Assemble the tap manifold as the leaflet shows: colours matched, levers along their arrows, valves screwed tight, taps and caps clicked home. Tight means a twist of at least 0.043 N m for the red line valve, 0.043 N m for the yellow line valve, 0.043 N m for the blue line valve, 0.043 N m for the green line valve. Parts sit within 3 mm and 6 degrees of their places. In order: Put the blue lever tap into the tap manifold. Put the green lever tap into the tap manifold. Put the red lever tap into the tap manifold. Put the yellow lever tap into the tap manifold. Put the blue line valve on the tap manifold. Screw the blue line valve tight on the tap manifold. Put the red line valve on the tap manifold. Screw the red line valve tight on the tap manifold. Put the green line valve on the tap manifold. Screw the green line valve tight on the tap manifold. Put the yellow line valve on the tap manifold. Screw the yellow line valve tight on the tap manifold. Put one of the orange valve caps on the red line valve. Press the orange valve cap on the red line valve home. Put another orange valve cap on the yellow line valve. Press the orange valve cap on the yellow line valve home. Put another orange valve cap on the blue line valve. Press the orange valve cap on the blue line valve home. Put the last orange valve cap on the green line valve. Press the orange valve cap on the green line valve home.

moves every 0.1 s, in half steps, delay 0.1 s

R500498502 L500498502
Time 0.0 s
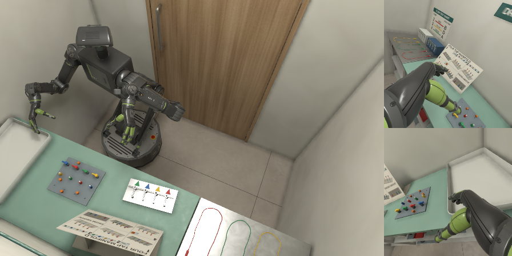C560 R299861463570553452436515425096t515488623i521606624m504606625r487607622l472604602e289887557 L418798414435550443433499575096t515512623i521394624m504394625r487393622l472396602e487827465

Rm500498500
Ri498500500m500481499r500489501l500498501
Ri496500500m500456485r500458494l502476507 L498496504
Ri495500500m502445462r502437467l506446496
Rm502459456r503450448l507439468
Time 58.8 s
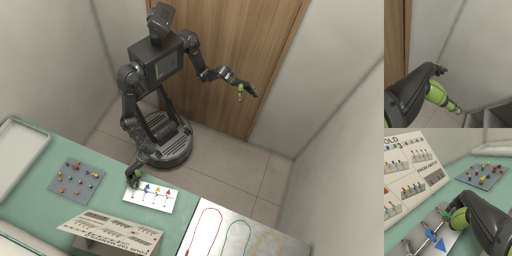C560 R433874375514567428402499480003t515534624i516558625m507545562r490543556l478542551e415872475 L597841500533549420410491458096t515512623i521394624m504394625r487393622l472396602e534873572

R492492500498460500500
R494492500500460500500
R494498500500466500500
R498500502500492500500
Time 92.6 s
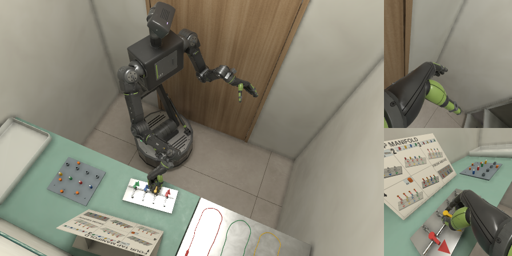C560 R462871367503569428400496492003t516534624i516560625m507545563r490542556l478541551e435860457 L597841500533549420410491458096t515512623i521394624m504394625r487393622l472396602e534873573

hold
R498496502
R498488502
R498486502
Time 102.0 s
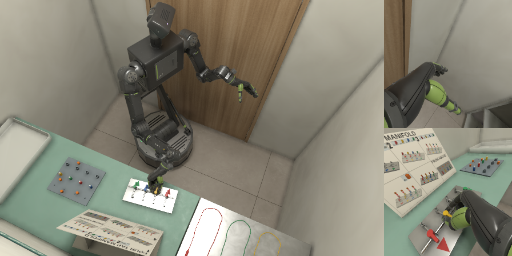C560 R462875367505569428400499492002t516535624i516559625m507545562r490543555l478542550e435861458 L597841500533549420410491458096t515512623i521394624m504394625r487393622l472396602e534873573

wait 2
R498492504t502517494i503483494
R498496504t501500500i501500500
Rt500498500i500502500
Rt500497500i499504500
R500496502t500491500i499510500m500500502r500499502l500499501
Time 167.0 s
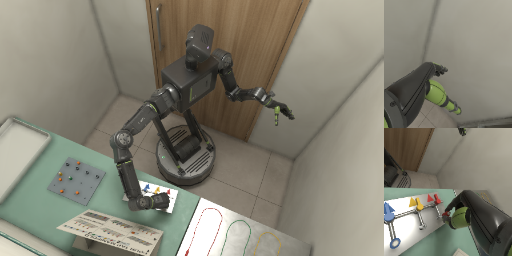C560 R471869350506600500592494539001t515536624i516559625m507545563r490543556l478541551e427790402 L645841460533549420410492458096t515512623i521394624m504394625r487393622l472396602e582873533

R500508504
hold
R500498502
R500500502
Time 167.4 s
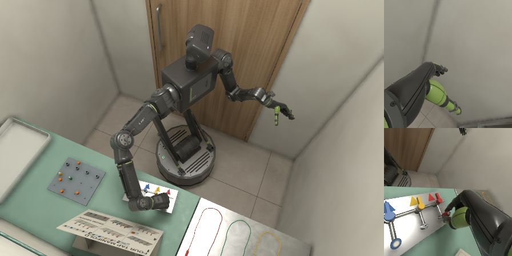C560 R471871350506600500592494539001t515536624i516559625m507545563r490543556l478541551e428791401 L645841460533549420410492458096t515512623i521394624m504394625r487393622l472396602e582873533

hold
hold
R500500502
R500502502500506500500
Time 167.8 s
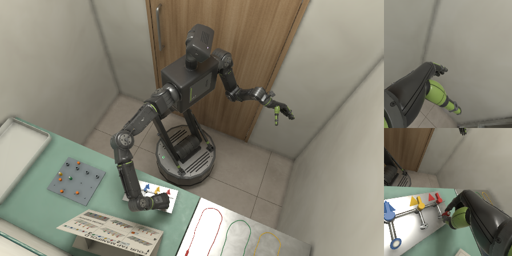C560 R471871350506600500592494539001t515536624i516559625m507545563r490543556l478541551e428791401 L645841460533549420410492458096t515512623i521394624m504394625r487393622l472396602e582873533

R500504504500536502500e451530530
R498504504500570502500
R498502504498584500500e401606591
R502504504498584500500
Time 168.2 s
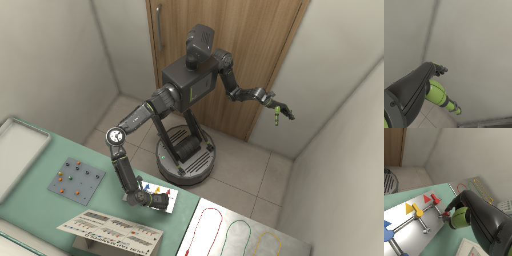C560 R471871351506600499600495506001t515536624i516558625m507545563r490543556l478541551e418798408 L645841460533549419410491458096t515512623i521394624m504394625r487393622l472396602e582873533

R498502502498584500500
R500500500498580500500
R500502500498578502500e478542547
R500500500498578500500e491556540
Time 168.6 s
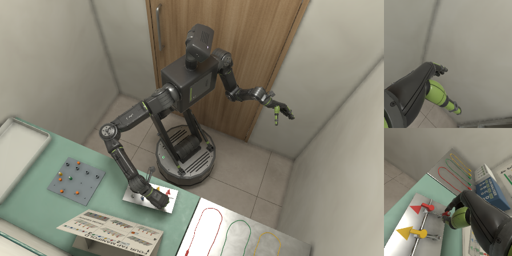C560 R471871351503600495586495450001t515536624i516558625m507545563r490543556l478541551e406814423 L645841460533549419410491458096t515512623i521394624m504394625r487393622l472396602e582873533

R500498500498574500500e503568530
R500498500498552500500t505518493i503483494
R502498500496528500500
hold
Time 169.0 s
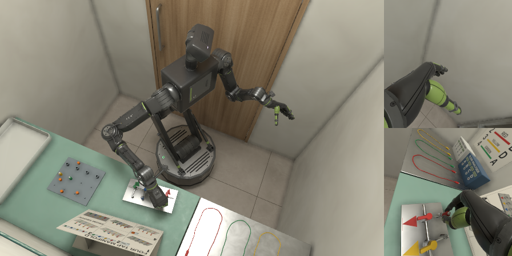C560 R471871350501600493557494418001t516536624i516559625m507545563r490543556l478541551e406825429 L645841460533549420410492458096t515512623i521394624m504394625r487393622l472396602e582873533

R502498502500504500500t502517494
hold
hold
hold
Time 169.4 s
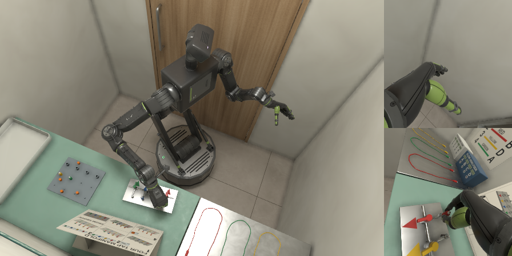C560 R471871350501600493554494416000t517537624i516559626m507545563r490543556l478541551e406825429 L645841460533549419410491458096t515512623i521394624m504394625r487393622l472396602e582873533

R500498502e506522506
Re514542508
R500498502e518550511
R498498502e520550509
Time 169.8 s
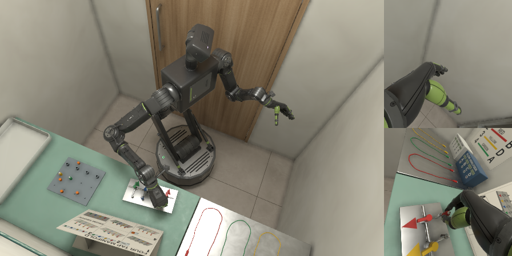C560 R471871350501600493554494416000t517536624i516559626m507545563r490543556l478541551e407830430 L645841460533549420410492458096t515512623i521394624m504394625r487393622l472396602e582873533

Re522546509
hold
hold
Rt500516494i503482493
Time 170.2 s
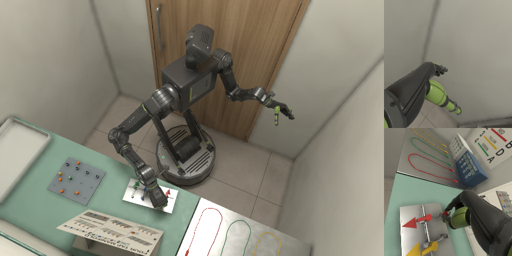C560 R471871350501600493554494416000t517536624i516559626m507545563r490543556l478541551e411838432 L645841460533549420410492458096t515512623i521394624m504394625r487393622l472396602e582873533

hold
hold
R506500500508500500500t500509497i501490497
R512502500514500502500t501501500i500499500
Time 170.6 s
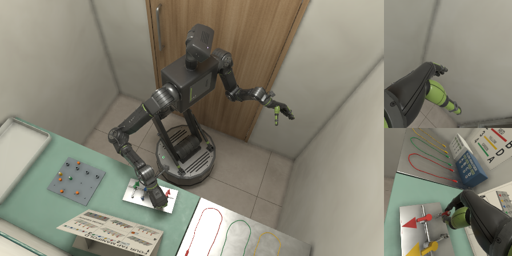C560 R471871350501600493554494416000t516536624i516559626m507545563r490543556l478541551e411838432 L645841460533549420410492458096t515512623i521394624m504394625r487393622l472396602e582873533

R508504500512500502500t501498500i500502500
R504504502504496502500t501496500i500504500
R502500502500466500500t500492500i499508500m500500502r500499502l500499501
R500496504500434500500t499493500i499506500m500499505r500498504l500499503
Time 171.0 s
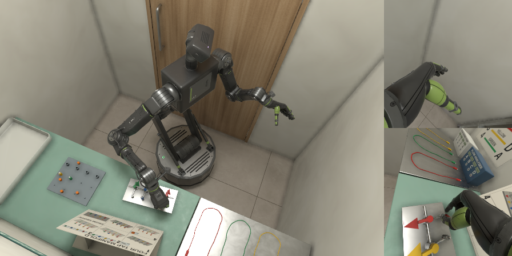C560 R473872350499600500558501419005t516533624i516562626m507545563r490543556l478541551e412835428 L645841460533549420410491458096t515512623i521394624m504394625r487393622l472396602e582873533

R498496502500422500500t499495500m500499508r500497505e507480472
R500496502500418500500m499500505r500499506l501499505
R502496502500418498500m500500503r500500504
R502494502500418498500m500500502r500501503l500500503
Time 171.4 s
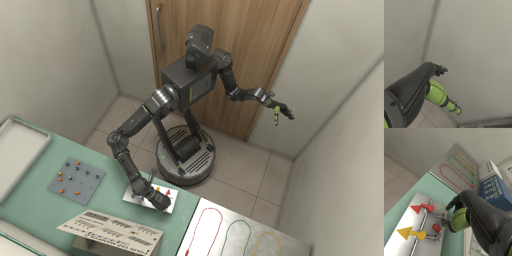C560 R472872350499600501590501456013t516527624i515567626m507543569r490540561l478540555e413831422 L645841460533549420410492458096t515512623i521394624m504394625r487393622l472396602e582874533

R500496502500422500500m500500502r500500502l500500502
R500496502500432500500m500500502r500500502
R500496502500454500500m500500502
R500496504498478500500m500500502r500499501l501500501
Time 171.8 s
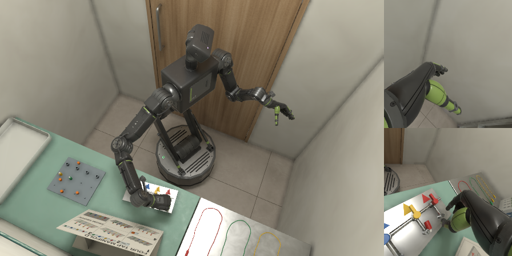C560 R473872350500600501599500515013t515527624i515567626m507543572r490541565l478540558e420826412 L645841460533549420410492458096t515512623i521394624m504394625r487393622l472396602e582873533

R500498504498492500500m500500502
hold
R500498502500500500500
R500496502
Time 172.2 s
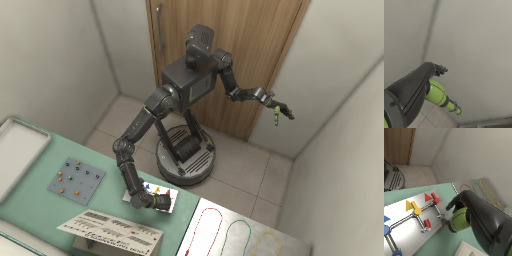C560 R472872350500600500598500522013t515527624i515567626m507543574r490540566l479540559e422826410 L645841460533549420410492458096t515512623i521394624m504394625r487393622l472396602e582874533

hold
R500496504500500500500
Rt499505500i500494500
hold
Ri501493500
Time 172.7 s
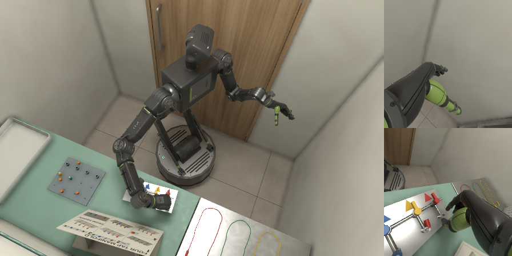C560 R472872350500600500598500522010t515529624i515564626m507543574r490540566l479540559e422826410 L645841460533549420410492458096t515512623i521394624m504394625r487393622l472396602e582873533

Rt500504500i501493500
Rt501504500i501493500
Rt501504500i501493500
Rt500504500i501493499
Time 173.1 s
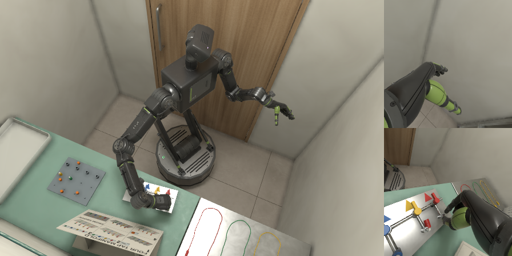C560 R472872350500600500598500522000t515534624i516556626m507543574r490540566l479540559e422826410 L645841460533549420410492458096t515512623i521394624m504394625r487393622l472396602e582873533

Rt500504500
R502496504500506500500t500504500
R502496504500532500500t500505500e483516523
R500498502500562500500t500505500e469526545
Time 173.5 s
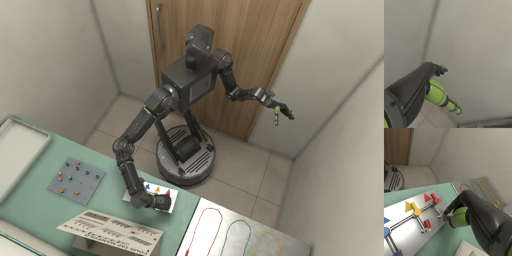C560 R473872350500600500599500517000t515538625i517551625m507543574r490540566l479540559e422826410 L645841460533549420410492458096t515512623i521394624m504394625r487393622l472396602e582873533

R498500504500582500500t500504499i500497499
R498498504498594502500t501505498i501494498m500500498r500500498l500500499
R500498502498598502500t500505498m500500497r500500497l500500498e470528555
R500496502500598500500m500500497r500500497l500500497
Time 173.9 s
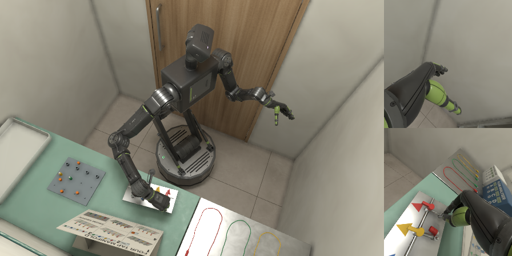C560 R472872350499600500590501456000t515540625i517551625m507543573r490540565l479540558e414831421 L645841460533549419410492458096t515512623i521394624m504394625r487393622l472396602e582873533

R500498502500596498500m500500497r500500497
R502498502500596500500r500501498l500500498
R502498502500596500500m500500498
R500496500498600502500t501504499i501495499r500501499e529522479
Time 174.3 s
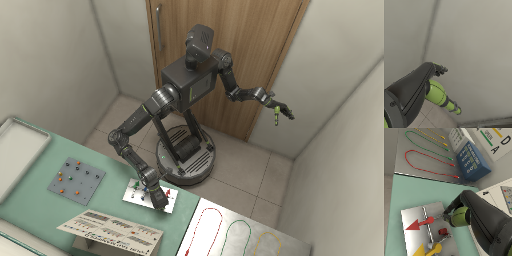C560 R472872351499600502548502412000t515540624i517551625m507543570r490540562l479540556e412836428 L645841460533549420410492458096t515512623i521394624m504394625r487393622l472396602e582874533

R498498500500602502500
R500498502500600500500t500504498e550510450
R500498502500600502500t500504498i500497499
R500498502500596502500t500504499i500499500m500500501r500500501l501500501
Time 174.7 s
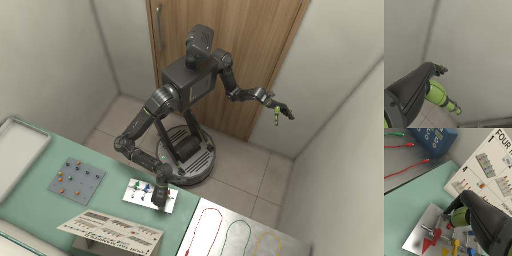C560 R472872350500600501468501405000t515539625i518550625m507543569r490541561l478540555e420840421 L645841460533549420410492458096t515512623i521394624m504394625r487393622l472396602e582874533

R502496502500580502500t500505498i500498499m500500502
R502498504502546502500t500506498m500500501
R500498504502520502500m500500499
Rr500500499l500500499
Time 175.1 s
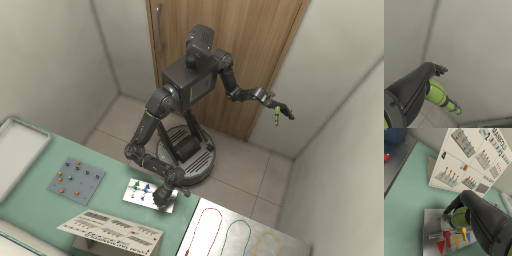C560 R473872350499600501428500431000t515540624i517551625m507543570r490541562l479540556e433845414 L645841460533549420410491458096t515512623i521394624m504394625r487393622l472396602e582874533

R498498504500502500500
hold
hold
hold
hold
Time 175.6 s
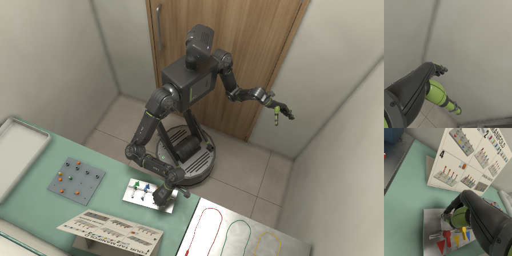C560 R472872350499600502427500432000t515540624i517551625m507543569r490541561l479540555e434845413 L645841460533549420410491458096t515512623i521394624m504394625r487393622l472396602e582874533

R498474502t501503499i501498499e494486494
R496452504496496496500t500496500i499505501m500500502r500500501l500500501e476462487
R484448507490486490500t500486500i498515501m499500504r500499503l500500504e448458508
R472458511485478484500t500483500i498519500m499500505r500498503
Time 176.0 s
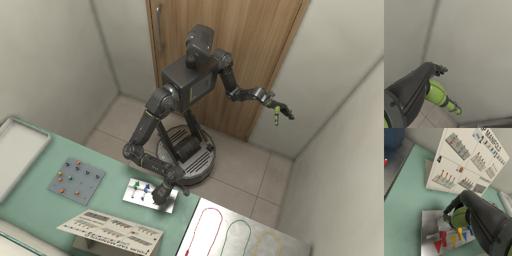C560 R472866350501600499428500430000t515538624i517554626m507543570r490541562l479540556e432842412 L645841460533549420410491458096t515512623i521394624m504394625r487393622l472396602e582873533

R462464513481474477500m500500502r500499503l500499503
R458472513481474475500m500500502l500500501
R452480510483474475500
R450486510483476477500r500501501
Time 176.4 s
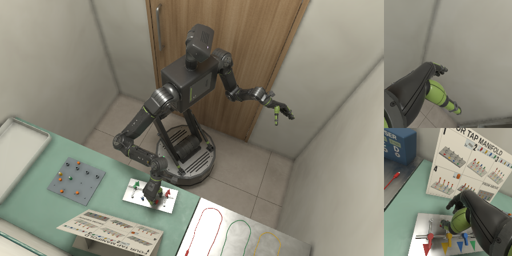C560 R464860352519597489443502418019t515523624i515571626m506543574r490539565l478539559e418840424 L645841460533549419410492458096t515512623i521394624m504394625r487393622l472396602e582873533

R454498511485478478500
R460508509487480480500t500501500
R474508505492488488500
R490502504496496496500
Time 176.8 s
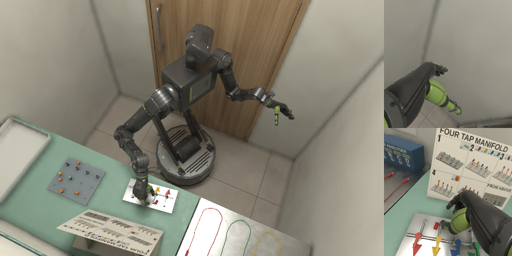C560 R456860353537592484457501410020t515523624i515572626m506543574r490540566l478539559e415850442 L645841460533549419410491458096t515512623i521394624m504394625r487393622l472396602e582873533

R500500502t500500501
hold
hold
Rt500501500
R500496502
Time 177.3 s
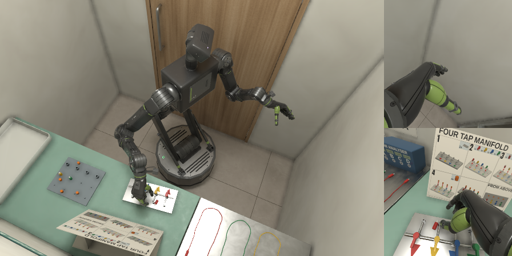C560 R455861353538591483458501409019t515523625i515572626m506543574r490540566l478539559e415851445 L645841460533549420410492458096t515512623i521394624m504394625r487393622l472396602e582873533

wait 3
R502498502
hold
R502498502
hold
hold
R512508502506500510500t500494500i499506500
R522520503509502520500
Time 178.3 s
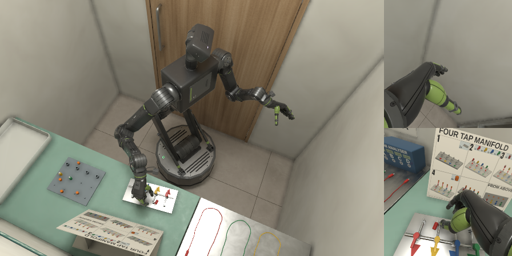C560 R455861353538591483458501409019t515524625i515572626m506543574r490540566l478539559e415851444 L645841460533549420410492458096t515512623i521394624m504394625r487393622l472396602e582873533

R524526501511502526500i500505500
R522530501513502526500
R520534503515504526500t500499500
R518534503513504526500i500499500
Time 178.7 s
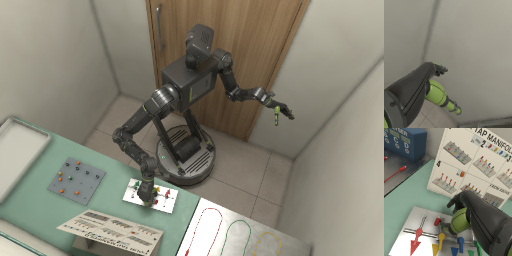C560 R459868353519598492456501410027t515518625i515578626m506543574r490540566l478539559e415847437 L645841460533549420410492458096t515512623i521394624m504394625r487393622l472396602e582873533

R516532503513502526500e503468454
R514528502511502522500
R508516502506502514500
R504504502502500506500
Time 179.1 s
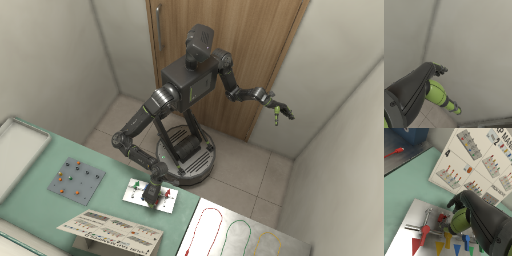C560 R462875354501600500454501411028t515518625i515577626m506543574r490540566l478539559e416841427 L645841460533549420410492458096t515512623i521394624m504394625r487393622l472396602e582873533

hold
hold
hold
hold
R500510504t500503500i500497500
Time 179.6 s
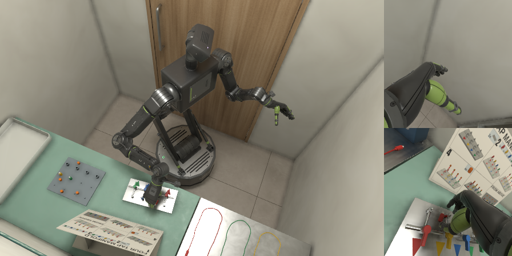C560 R462875354499600501454500411028t515518625i515577626m506543574r490540566l478539559e416840426 L645841460533549420410492458096t515512623i521394624m504394625r487393622l472396602e582873533

R500522504t501509499i501491499m500500498r500500499l500500499
R500522504502500500500t500504499i500496499m500501500r499500500l501500500
R500516504t501509498i501491498m500500498r500500498l501500499
R500508502t499497500i499502500m500500501r500500501l500500501
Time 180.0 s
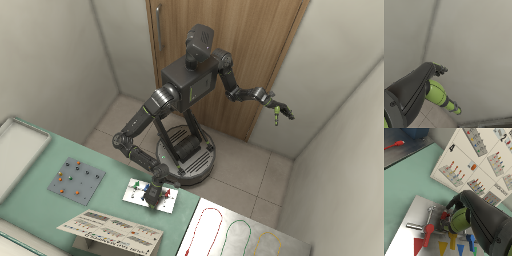C560 R462880354499600502454501411019t515524624i516571625m506544573r490540565l479539559e417842427 L645841460533549420410492458096t515512623i521394624m504394625r487393622l472396602e582873533

R500502502
Rt499495501i499504501
Rt500498501
hold
hold
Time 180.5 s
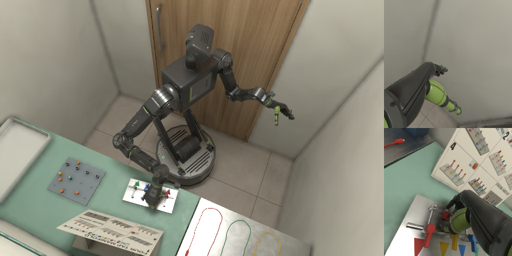C560 R462881354499600502454501411023t515520625i515573625m506543574r490540566l478539560e417842427 L645841460533549420410492458096t515512623i521394624m504394625r487393622l472396602e582873533

Rt500506500i500495500
R500498504
Rt500506500i500495500
Rt500505500i500495500
Rt500501500i500498500
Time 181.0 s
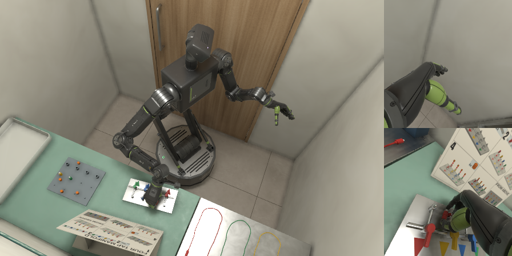C560 R462881354499600502454501411016t515526625i515570626m506543574r490540566l478539560e417842427 L645841460533549420410492458096t515512623i521394624m504394625r487393622l472396602e582873533

Rt501505498i501494498m500500498r500500498l501500498
Rt501506498i501493498m500500497r500500497
Rt501508498i501492498m500500497l501500497
R502498502m500500497r500500497
Rm500500497r500500497l500500498
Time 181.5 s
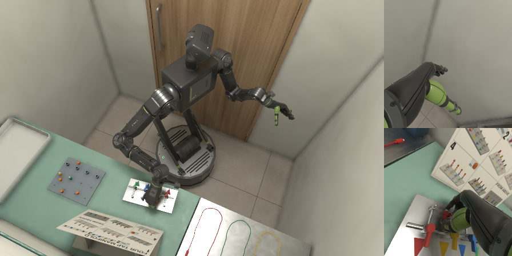C560 R462881354499600502454501411014t515527624i515568625m506543571r490540564l479539558e417842427 L645841460533549420410492458096t515512623i521394624m504394625r487393622l472396602e582873533

Rt500507499m500500497r500500497l500500498
hold
R500496502m500500497r500501498l500501498
R500490502
